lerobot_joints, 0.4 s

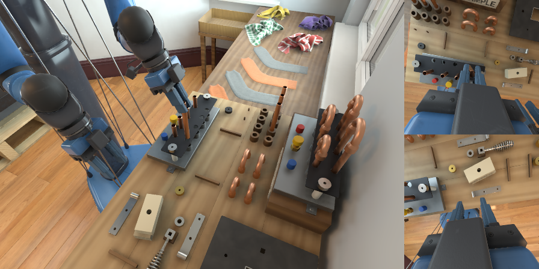R joints 16 -17 131 6 -93 -15, 387 -281 148, 38 0 -93, 0 -100 0, 40. L joints -43 15 106 -17 -102 37, 482 -74 210, 43 0 -90, 1 -100 0, 14. Torso joints 793. Base. Camera 736 -473 628, -30 59 -75, 91 42 -3
{"right_j1.pos": 16.4, "right_j2.pos": -17.4, "right_j3.pos": 131.4, "right_j4.pos": 6.2, "right_j5.pos": -92.6, "right_j6.pos": -15.0, "right_grip.pos": 43, "left_j1.pos": -43.3, "left_j2.pos": 15.5, "left_j3.pos": 106.2, "left_j4.pos": -17.4, "left_j5.pos": -102.3, "left_j6.pos": 37.1, "left_grip.pos": 15, "t1.pos": 792.7, "forward.pos": 0.0, "left.pos": 0.0, "turn_left.pos": 0.0}

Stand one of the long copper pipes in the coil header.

{"right_j1.pos": 16.3, "right_j2.pos": -17.4, "right_j3.pos": 131.4, "right_j4.pos": 6.2, "right_j5.pos": -92.6, "right_j6.pos": -15.0, "right_grip.pos": 43, "left_j1.pos": -43.4, "left_j2.pos": 15.1, "left_j3.pos": 105.7, "left_j4.pos": -17.3, "left_j5.pos": -101.4, "left_j6.pos": 37.4, "left_grip.pos": 0, "t1.pos": 792.7, "forward.pos": 0.0, "left.pos": -0.2, "turn_left.pos": 0.0}
